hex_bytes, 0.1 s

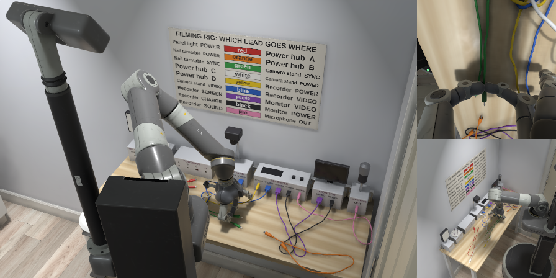R 17 1282 1240, 9 100 -1, 49 -3 87, 0, tips 0 -16 157, 30 112 167, 0 5 160, -30 114 165. Base. Camera 1312, -3 59 81, 100 6 0

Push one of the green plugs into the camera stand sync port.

8018047D4800800800FF38008008008007E58168008008008007E7814800800800
